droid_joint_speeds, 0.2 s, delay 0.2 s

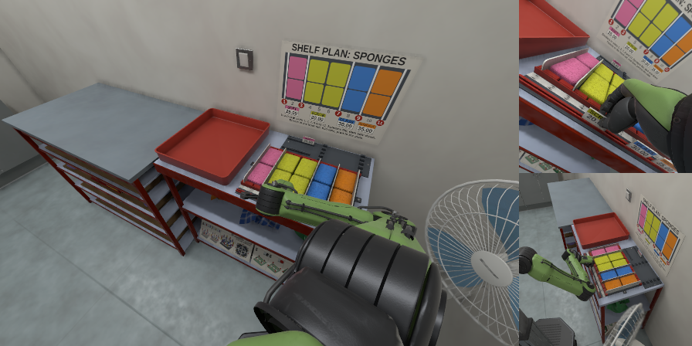R joints -19 49 127 -102 93, 341 -441 43, 4 -15 -99, 28 -95 16, 0, tips 14 40 124, 24 54 125, 6 53 125, -10 43 56. Torso joints 740. Base. Head -49 46. Camera 103 -61 641, 46 -52 -72, -75 -66 0

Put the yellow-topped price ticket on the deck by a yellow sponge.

[0.00, 0.00, 0.00, 0.00, 0.00, 1.00, 0.000, 0.000, 0.000, 0.000, 0.000, 0.000, 0.000, 0.000, 0.000, 0.000, 0.000, 0.000, 0.000, 0.000, 0.000, 0.00, 0.00, 0.00]
